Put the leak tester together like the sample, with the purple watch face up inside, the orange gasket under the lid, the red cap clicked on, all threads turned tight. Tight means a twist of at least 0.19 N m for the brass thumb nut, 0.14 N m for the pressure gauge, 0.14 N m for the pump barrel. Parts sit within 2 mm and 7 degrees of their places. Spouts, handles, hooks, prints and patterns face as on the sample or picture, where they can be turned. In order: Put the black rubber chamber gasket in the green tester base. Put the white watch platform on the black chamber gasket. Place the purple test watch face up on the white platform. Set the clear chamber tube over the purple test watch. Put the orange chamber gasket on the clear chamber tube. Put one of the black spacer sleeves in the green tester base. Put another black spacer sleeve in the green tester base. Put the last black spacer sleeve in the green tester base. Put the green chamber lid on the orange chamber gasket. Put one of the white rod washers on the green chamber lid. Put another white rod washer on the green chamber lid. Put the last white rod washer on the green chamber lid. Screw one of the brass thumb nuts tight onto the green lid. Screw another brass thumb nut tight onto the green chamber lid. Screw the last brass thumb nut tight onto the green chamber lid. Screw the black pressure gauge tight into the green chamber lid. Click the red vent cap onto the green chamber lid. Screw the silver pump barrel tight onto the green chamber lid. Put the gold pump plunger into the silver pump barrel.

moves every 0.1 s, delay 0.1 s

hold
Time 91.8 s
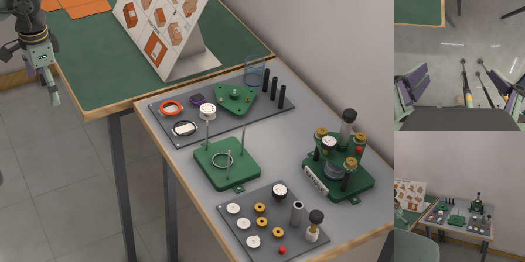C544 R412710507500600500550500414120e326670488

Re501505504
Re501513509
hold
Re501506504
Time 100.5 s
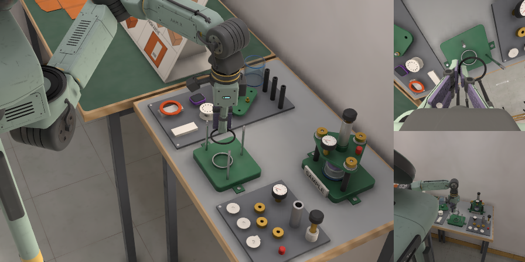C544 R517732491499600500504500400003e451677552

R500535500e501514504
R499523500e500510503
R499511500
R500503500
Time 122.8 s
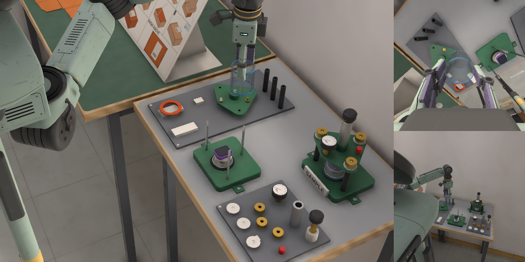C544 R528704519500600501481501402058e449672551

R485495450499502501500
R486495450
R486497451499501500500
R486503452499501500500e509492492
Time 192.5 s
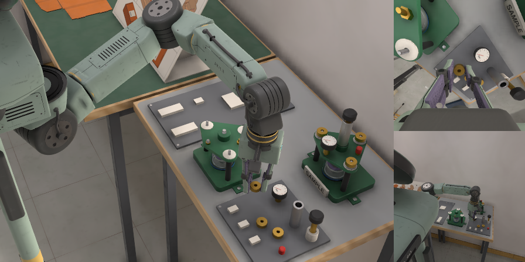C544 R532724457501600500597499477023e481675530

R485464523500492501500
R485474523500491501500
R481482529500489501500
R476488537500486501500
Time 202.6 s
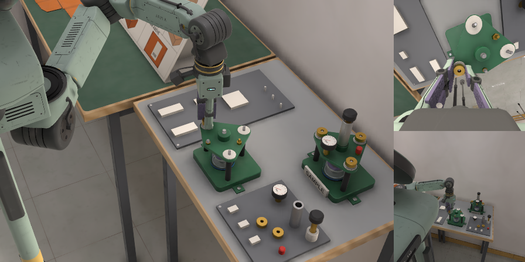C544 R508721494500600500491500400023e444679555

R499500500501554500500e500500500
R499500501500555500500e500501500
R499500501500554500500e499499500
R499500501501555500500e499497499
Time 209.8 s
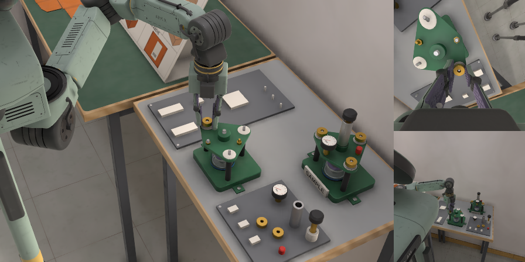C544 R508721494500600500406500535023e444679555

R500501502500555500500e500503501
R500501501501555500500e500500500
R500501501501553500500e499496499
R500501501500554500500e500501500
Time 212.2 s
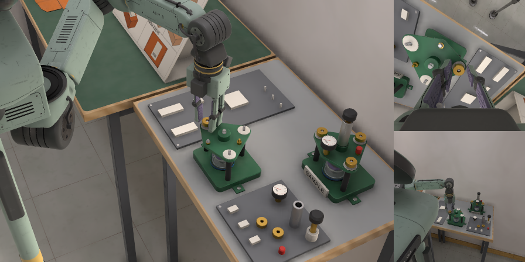C544 R508721494500600500404500529033e440671553

R500500500500445500500e501502501
R500500500500447500500e500500500
R500500500500446500500e501501500
R500500500500446500500e500500500
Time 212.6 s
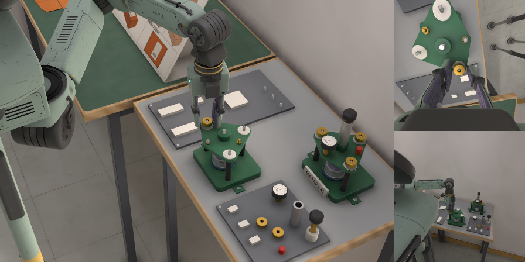C544 R507721494500600500413500450033e440671553

R500500499500446500500e500500500
R500500500500447500500e501502500
R500500500500446500500e500499500
R501500500500446500500e502501500
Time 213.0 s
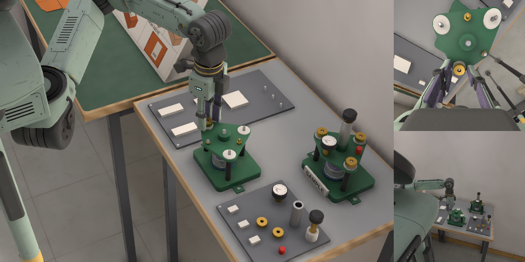C544 R508721494500600500465500406033e440671553

R500500500500445500500e500500500
R500500500500446500500e500500500
R500500500500445500500e501501500
R501500500500447500500e499499500
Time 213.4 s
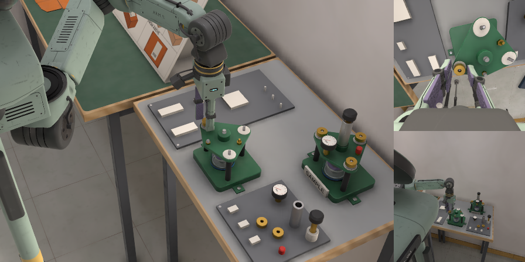C544 R508721494500600500546500411033e441671553

R501500500500447500500e500502501
R500500500500445500500e500500500
R500500500500445500500e499500501
R500500500500446500500e498496499
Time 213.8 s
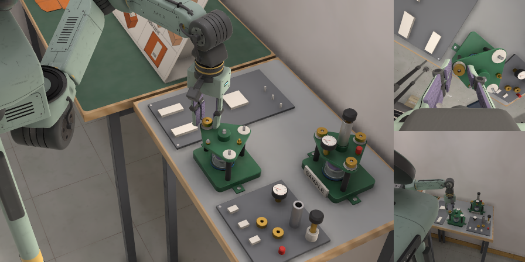C544 R508721494500600500598500481033e441671553

R500500500500445500500e498497500
R500500501500450500486
R500500501500469500500
R500500500500494500500
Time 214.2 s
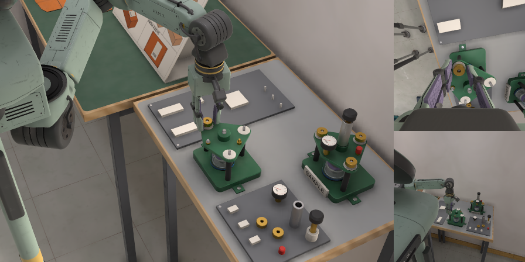C544 R508721494500600500593500537024e439668552

R500500499500522499500
R500500499500544499500
R500500499500554500500
R500500499500555501495e512526506
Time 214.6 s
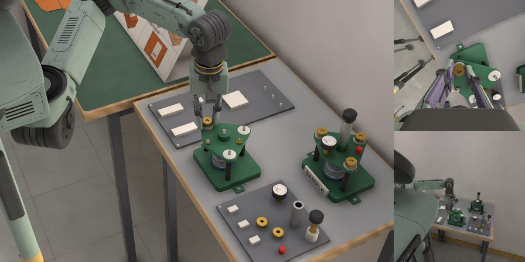C544 R508721494500600500599500485023e443676555

R500500499500554501500e506513503
R499500499500555500500e502506501
R499500500500555500500e498498500
R499500500500555501500e499498500
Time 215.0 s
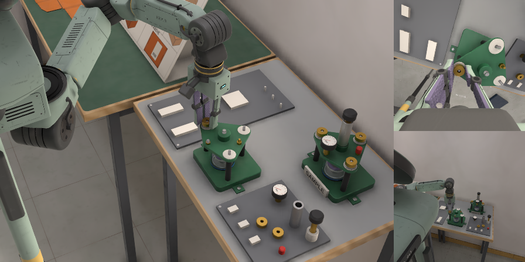C544 R508721494500600500548500412023e444680555

R499500500500554501500e499498500
R499500500500554500500e501502500
R499500500500554500500e500501500
R499500500500554500500e499499500
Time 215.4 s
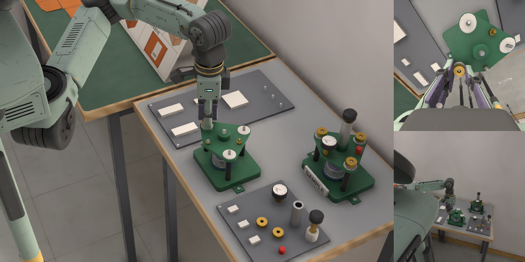C544 R508721494500600500479500402023e444680555

R499500501500554500500e500500500
R499500501501553500500e500500500
R499500501501554500500e501502500
R499500501501554500500e499497499
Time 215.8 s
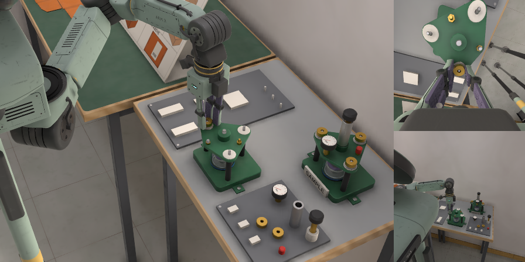C544 R508721494500600500410500456023e444680555

R499500501500554500500e498498500
R499500501500555500500e498498500
R500500502501554500500e501502500
R500500502501554500500e500500500
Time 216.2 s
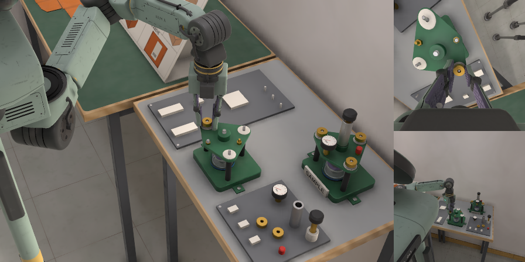C544 R508721494500600500404500527023e444680555

R500500501501554500500e499497500
R500500501500554500500e500500500
R500500501500554500500e500501500
R500500501500555500500e501502500
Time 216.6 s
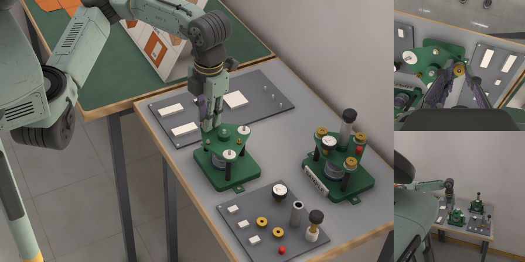C544 R508721494500600500462500593023e444680555

R500500501500554500500e498497500
R501500501500554500500e501503501
R501500501500554500500e507514502
R501500500500551499500
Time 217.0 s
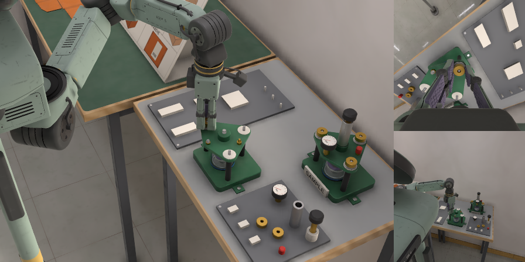C544 R508721494500600500541500591023e445682556

R500500500500532499500
R500500500500511500500
hold
hold
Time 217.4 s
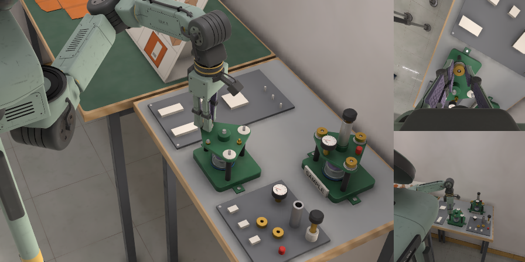C544 R508721494500600500557500582023e447687556

R500500500500499500510
R500500500500494500500e497495500
R500500500500477500500
R500500500500458500500e490480498
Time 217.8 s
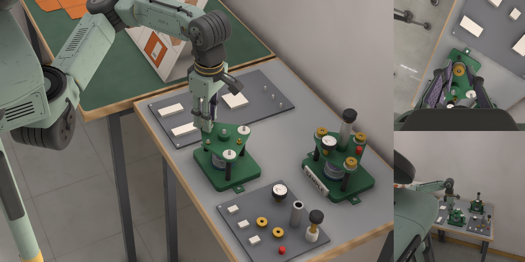C544 R508721494500600500544500590033e446685556

R500500500500450500500
R500500500500450500500e488476496
R500500500500449500500
R499499501500448500500e488475494
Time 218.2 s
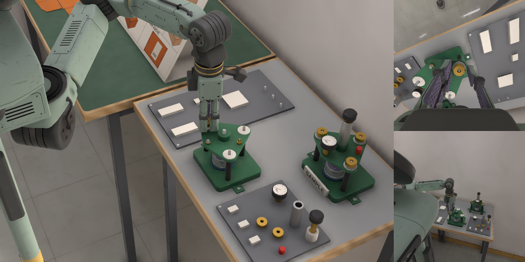C544 R508721494500600500470500596033e442674554

R499499500500448500500e494488497
R500500500500449500500e498496499
R500501500499449500500e500502501
R500500500500448500500e501503501
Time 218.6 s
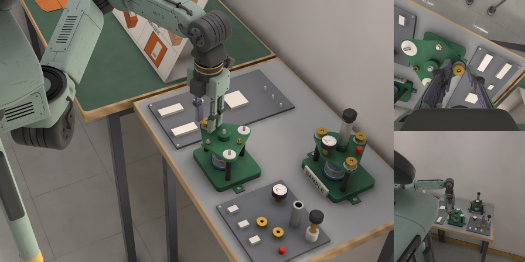C544 R508721494500600500412500547033e440671553

R500500499500448500500e501501500
R500500499500449500500e502503501
R500499500500448500500
R500500500500449500500e500499499
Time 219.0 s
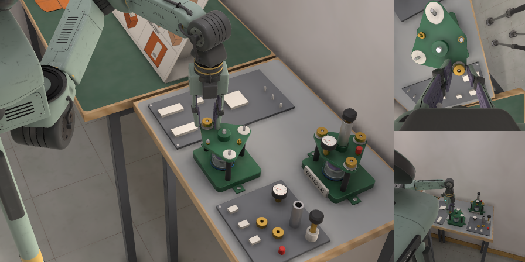C544 R508721494500600500407500463033e440671553

R500500500500449500500e500501500
R500500500500448500500e501503501
R500499500500449500500e501502501
R500500500500453500482e501501500
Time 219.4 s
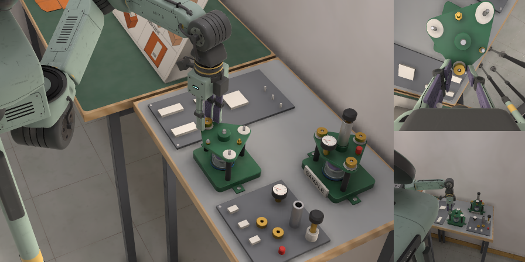C544 R507721494500600500459500409033e440672553

R500500500500472500500
R500500500500495500500
R500500500500519500500
R500500500500537500500
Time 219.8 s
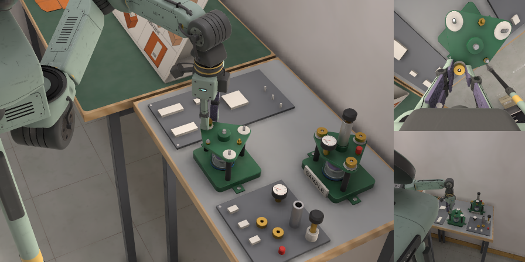C544 R508721494500600500456500410024e441673554

R500500500500545500500e510522505
R500500500500547500500e507515503
R500500500500547500490e501504501
R500500500500546500500e500501500
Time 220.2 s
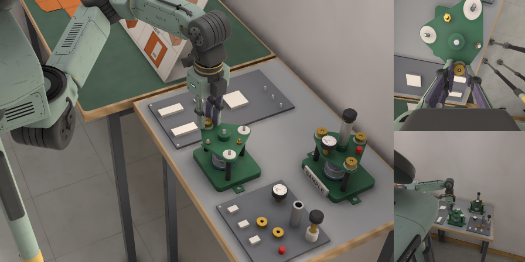C544 R508721494500600500409500460023e444679555

R500500500500546500500e499498500
R499500500500547500500e502505501
R499500500500547500500e500501500
R499500500500547500500e500501500
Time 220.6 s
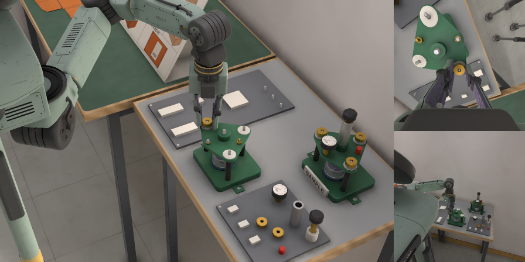C544 R508721494500600500404500528023e444680555

R499501500500549500500e498498500
R499501500500551500500e501502500
R499501500500547500500e500501500
R498500500500540501500e499499500
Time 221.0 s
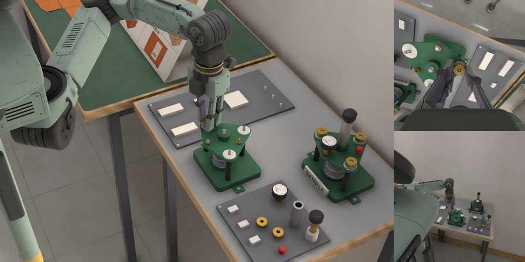C544 R508721494501600500445500584023e444680555

R498500500500533501500e501503501
R498500500500529500500e500500500
R498500500500525500500e497494499
R498500500500520501500
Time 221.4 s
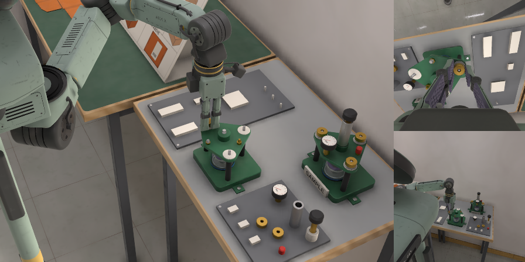C544 R508721494501600500478500598023e444679555

R498500500500512501500e500500500
hold
R498500500500501500500
hold
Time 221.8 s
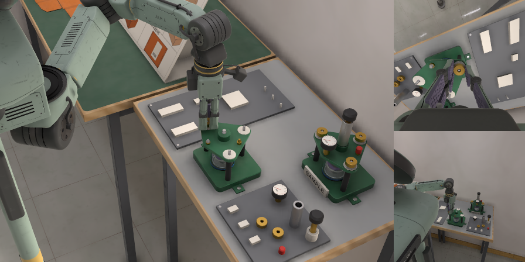C544 R508721494501600500489500599023e443679555

R499500500500502501500
R499500500500508501500
R499500500500514500500
R499500501500512500500
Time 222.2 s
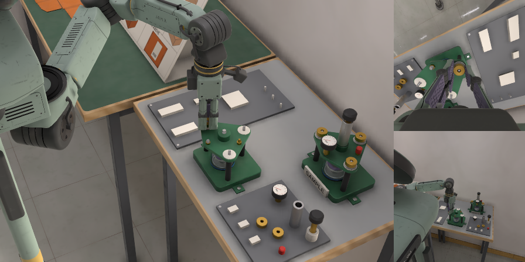C544 R508721494501600500502500600023e444681556

hold
hold
R500500500501500500511
R500499500
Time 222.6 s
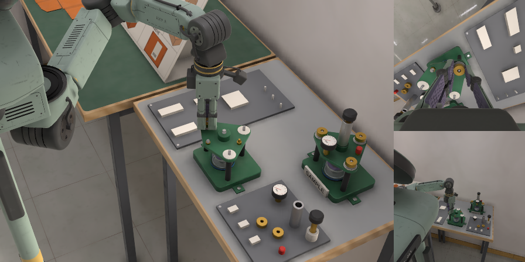C544 R508721494500600500504500600025e445682556

R500492501
R500484500500500500508e500491497
R501484497500496500500e501487495
R503489495500491500500e502487495
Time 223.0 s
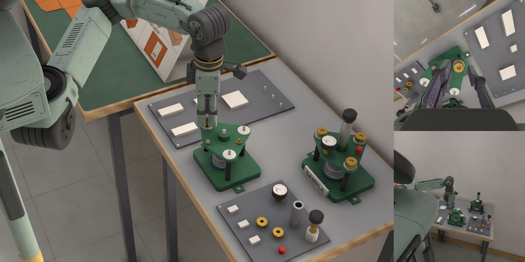C544 R508716493500600500500500600035e445678555

R505494492500486500500e505487494
R507496489500483500500e507485492
R508498485500481500500
R510498481499481500500
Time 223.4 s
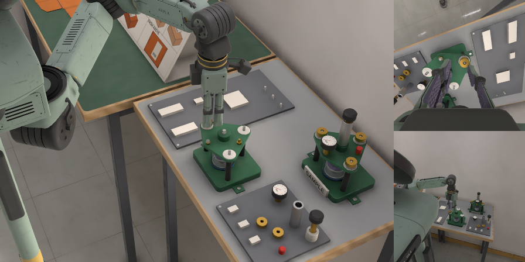C544 R510714489500600500478500597035e448672551

R511499480500482500500
R512500479500482500500
R511500480500482500500e517492488
R510500481499481500500e519500490
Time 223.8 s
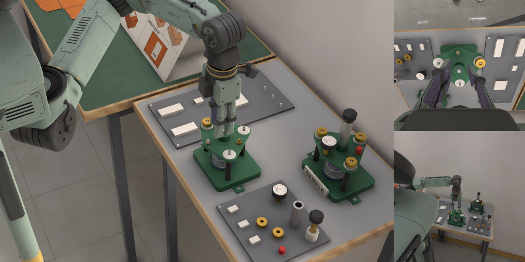C544 R516714479500600500449499586035e455668546

R509501483500482500500e517501491
R509501483500482499500e517502491
R509501484500482499500e517505492
R508502485500482500500
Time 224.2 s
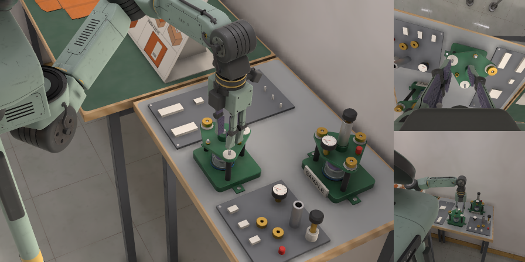C544 R520714472500600500427500569035e463669542

R507502487500482500500
R507501488499481500500e511500493
R506503489499482500500e513507495
R507505489500482500500e512504493
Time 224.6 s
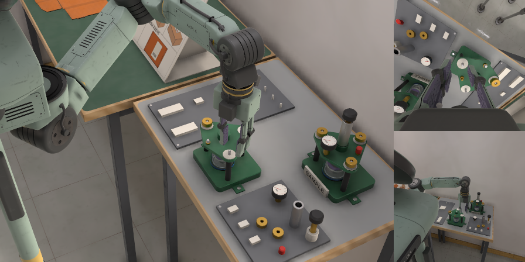C544 R523716467500600500411500546035e468669538

R507505488500482500500e510499491
R507505486500482499500e512502491
R508508485500482499500e516508491
R509511483500482500500e516506489
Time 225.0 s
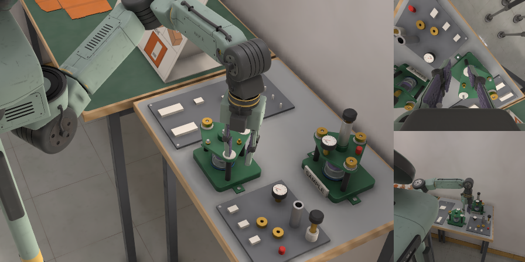C544 R526719460500600500402500520035e474670534

R510513482500482500500
R510514481500481500500
R509514482500482500500e515507488
R510514483500482500500e517514489
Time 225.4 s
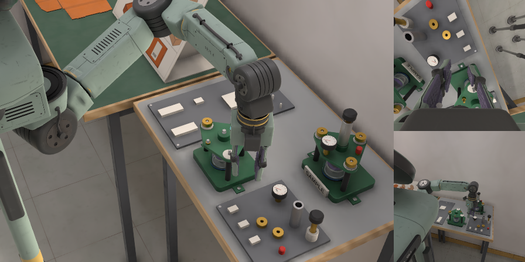C544 R530724453499600501400499495035e481672528

R510514484500482499500e515511489
R508514484500482499500e511504489
R509515482499483500500e511502487
R511517480499483500500
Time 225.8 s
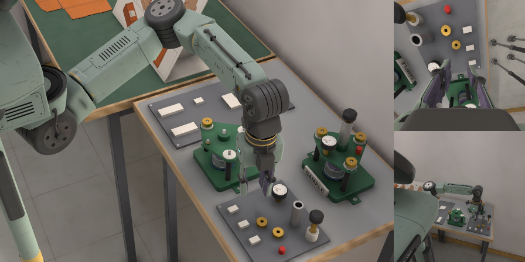C544 R535731445499600500406499466035e487675523

R510517482500483500500
R507515486500483499500
R505513490500485499500
R504511494500488500500
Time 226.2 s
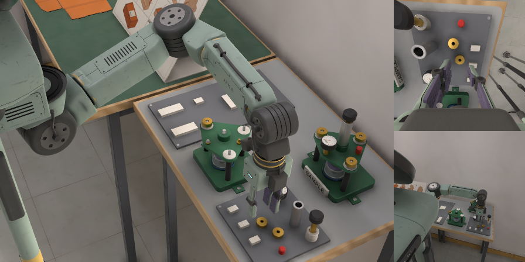C544 R537737440500600500416500446035e491677517

R502507497500493500500
Re499497500
hold
hold
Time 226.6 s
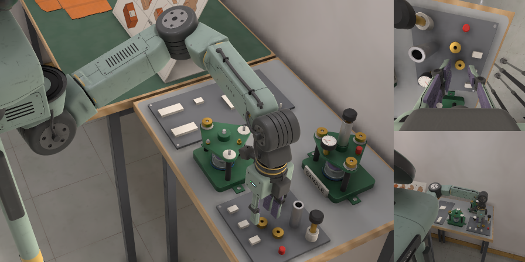C544 R538739439500600500419500441035e492676516

R500506500500497500500
R499512499500493500500
R499514499
R500513499
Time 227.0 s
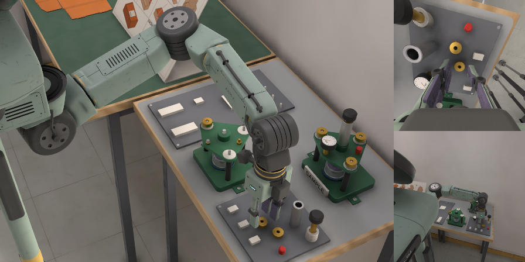C544 R538744439500600500423500436035e492678516

R500508499
hold
hold
R500500501500500500484
hold
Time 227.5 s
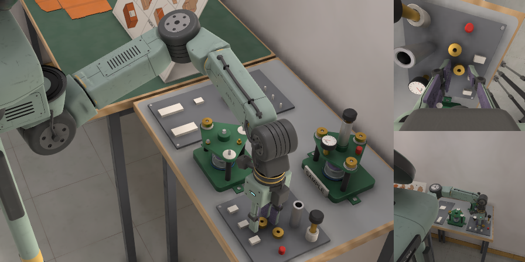C544 R538745438500600500423500436035e493679517

R500500500
hold
hold
hold
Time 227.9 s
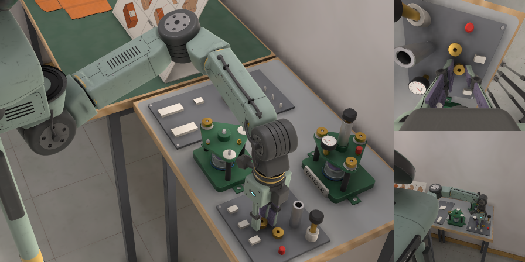C544 R538745438500600500423500436023e493679517

R500498501500499500495
R500491503500498500500
R499483508500497500500e493489505
R497475518500493500500e488493514
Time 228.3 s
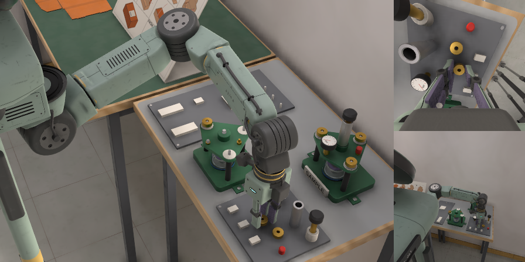C544 R537740441500600500426500433023e491677518

R495470529500489500500e484498522
R494470536500486500500e479495526
R494470539500485501500e475489525
R493471540500486501500e474487522
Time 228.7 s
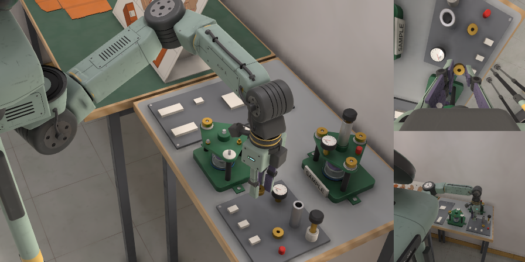C544 R535728455500600500439500421023e482674528

R493471541500486501500e472486521
R494475538501487500500
R495479534501487500500
R495487529500487501500
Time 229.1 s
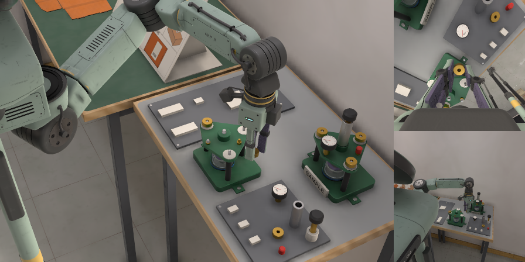C544 R532717471500600500456500410023e471669536

R496492526500487500500
R495495531501487500500e479494512
R494496536501487500500e475495514
R495501530500489500500e481500512
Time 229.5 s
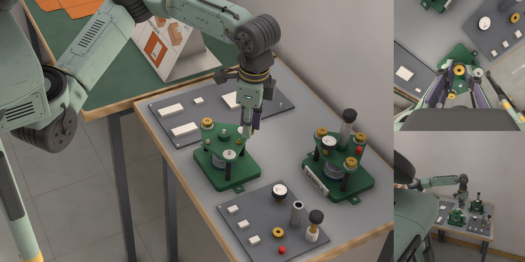C544 R530714485500600500475500403023e462667542

R497505520500492501500e488502508
R499505509500496501500
hold
R500500500
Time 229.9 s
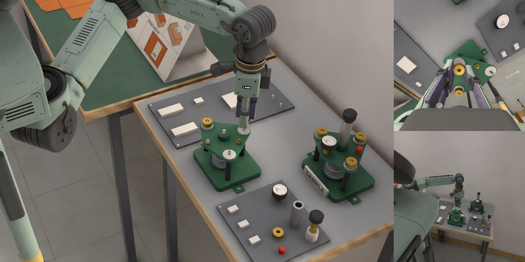C544 R529716490500600500482500402023e459668544

hold
hold
R500502500
R499504500
R499505500
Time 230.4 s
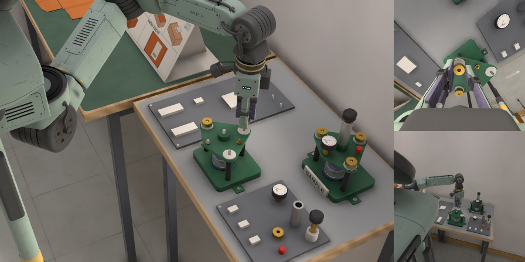C544 R529717490499600500482500402023e458669545

R500505500
R501505500
R500505500
R500505500
